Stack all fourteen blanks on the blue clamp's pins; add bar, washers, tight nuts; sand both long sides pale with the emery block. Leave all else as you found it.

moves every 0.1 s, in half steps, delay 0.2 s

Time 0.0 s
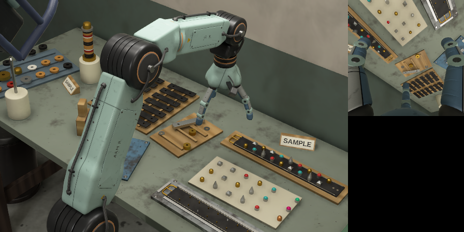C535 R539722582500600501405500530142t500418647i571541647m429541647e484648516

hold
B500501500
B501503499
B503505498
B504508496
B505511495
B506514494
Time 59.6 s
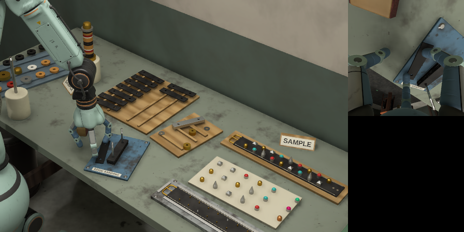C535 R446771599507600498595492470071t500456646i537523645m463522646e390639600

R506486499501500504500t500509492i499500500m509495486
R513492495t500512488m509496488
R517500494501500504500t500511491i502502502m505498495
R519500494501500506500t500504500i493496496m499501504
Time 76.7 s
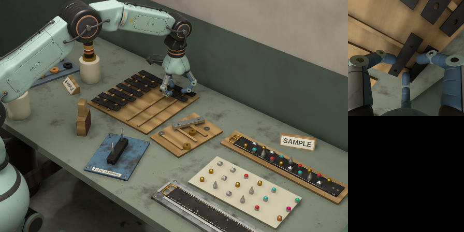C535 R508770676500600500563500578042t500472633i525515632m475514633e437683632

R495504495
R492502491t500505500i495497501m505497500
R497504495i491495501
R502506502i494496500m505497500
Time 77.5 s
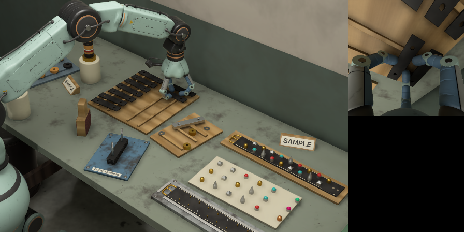C535 R507772675501600500563500578031t500474633i518511633m481511633e437683632

Rt500504499i496497498m504497498
R502496502t500504499
R500484500i498496499m502497499
R499458496500502500500
R493436487500506500500t500505498i498497498m502497498
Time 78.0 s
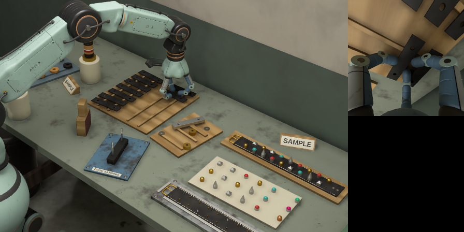C535 R507772675500600500563500578027t500474632i515511631m484511631e437683632

R482436463500516500500
R469446437500526500500
R461462420500534500500
R458480415500536502500
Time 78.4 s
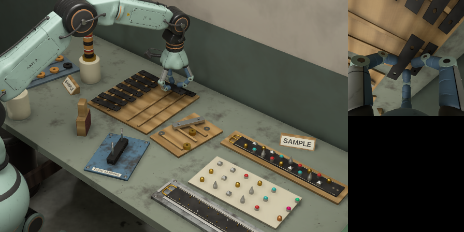C535 R506761671501600500567500574026t500474633i515511631m485511631e434676628

R458488415498536502500
R457488413498538500500
R457488411498538500500
R457488413498536500500
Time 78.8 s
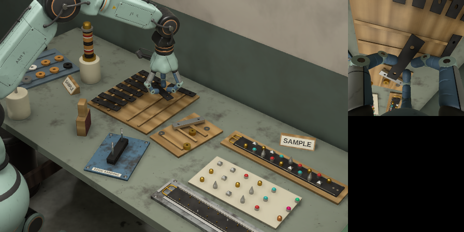C535 R497756653500600500584500554026t500474633i515511631m485511631e425660619

R457488413498536502500
R456490413500538502500
R457490413500538500500
R457492413498536500500
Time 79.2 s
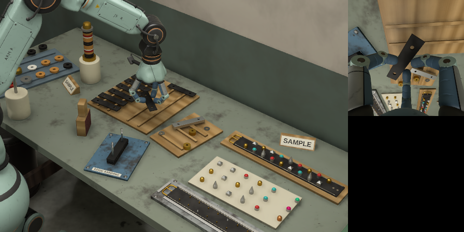C535 R488753634500600500596500529026t500474633i515511631m485511631e415650610

R457496413498536500500
R456498413498536502500
R456500413498536502500
R458502415498536500500
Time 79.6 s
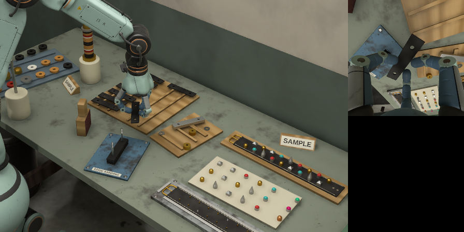C535 R478752615501600500600499501026t500474633i515511631m485511631e405644603

R464504426498532500500
R472504443498524500500
R485502468498514500500
R496500491
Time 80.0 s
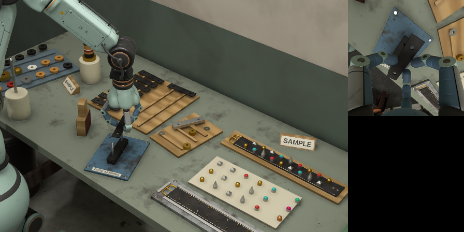C535 R469752597500600501597500475026t500474633i515511631m485511631e398640599

hold
hold
R500506500500498500500
R500512500
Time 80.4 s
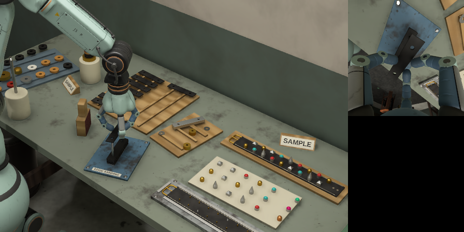C535 R467753593500600500595500469026t500474633i515511631m485511631e397640599

R500512500500498500500
R500510500
R500512500
R500514500
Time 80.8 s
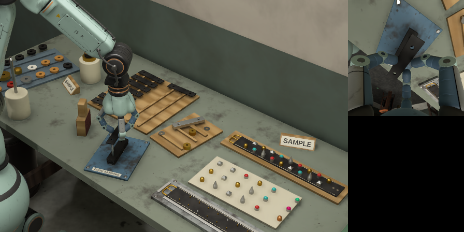C535 R467754593500600500595500470026t500474633i515511631m485511631e398640599

R500522500
R500532500
R500540500
R500544500t500504498m501498499
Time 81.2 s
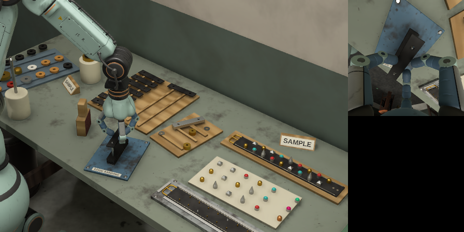C535 R467758593500600500595500470026t500474633i515511631m485511631e400641599

R500536500t500501500i500499500m500499500
R498526500t500499500i501501500m499501500
R498514500500500500500t500497500i503502500m497502500
Rt500494500i505503500m495503500
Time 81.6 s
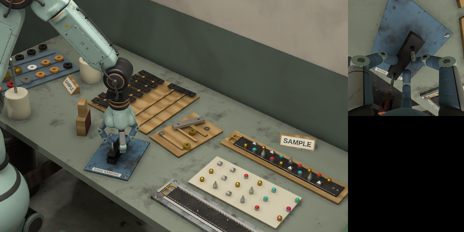C535 R467767593500600500595500470025t500474633i514511631m485510631e406643599

Rt500497500i508503501m493503501
Ri507502501m493502501
R502494500t500501499i505501501m495501501
R502466500i503501501m497501501
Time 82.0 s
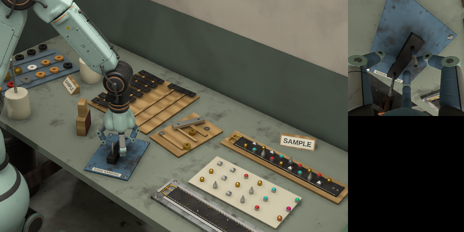C535 R467768593500600500595500470035t500470633i519513631m481513631e407644599

R500436502t500501500
R507422513500496500500
R517424531500488500500
R533454559500476500500
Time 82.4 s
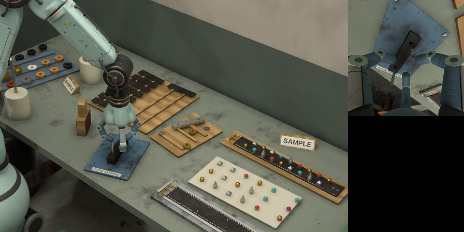C535 R467761593500600500595500470041t500471632i524514632m476514632e402642599

R544484585500468502500
R553502597500464502500
R552508595500464500500
R550510596502464500500
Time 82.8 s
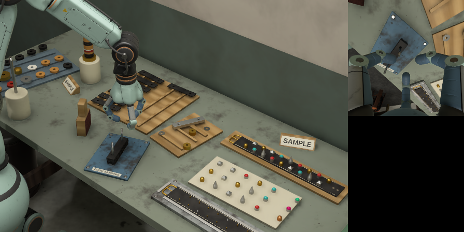C535 R474751605500600500599500486041t500471633i524514632m476514632e401642601

R550510596502464500500
R552512595502464500500
R550512596502464500500
R550512596502464500500
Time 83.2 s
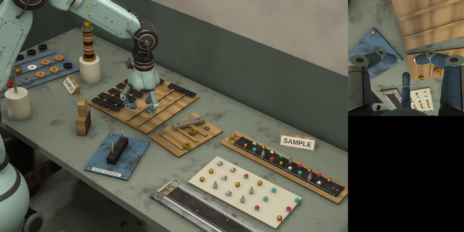C535 R485752626500600499599501513041t500471633i524514632m476514632e412648607

R550514594502464498500
R550514596502464498500
R550512596502462500500
R550514594502464500500
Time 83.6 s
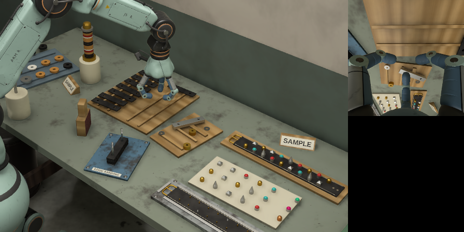C535 R497755650500600499590501543041t500471633i524514632m476514632e426661619

R552518591502464500500
R549526590502462500500
R546532584502464498500
R537538568502470498500
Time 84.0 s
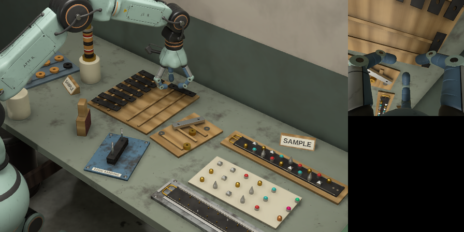C535 R507758668499600499577501563041t500471633i524514632m476514632e434675627

R524538546502476500500
R513524524502486500500
hold
hold
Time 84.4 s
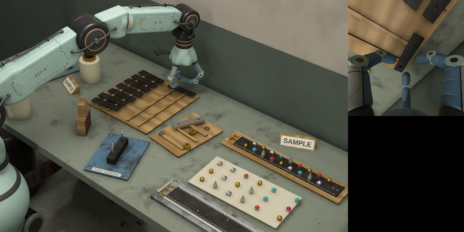C535 R514765683499600499560501580041t500471633i524514632m476514632e443697635

hold
R502512500
R502522500
R500522500
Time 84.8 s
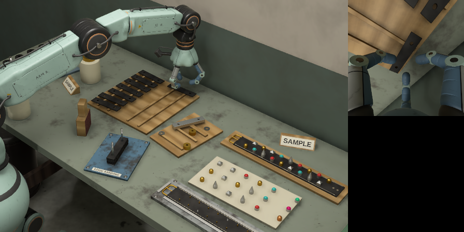C535 R515766684500600500559500581041t500471633i524514632m476514632e443699636

R500518500
R500514500
R500510498
R497504495
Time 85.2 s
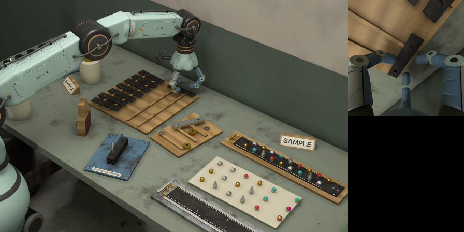C535 R515771684500600500559500581041t500471633i524514632m476514632e443700636

R494502491t500506499i495497500m504497500
R497502496i492495500m508495500
R501504504i496497500m504498500
R503506504t500498500i496497500
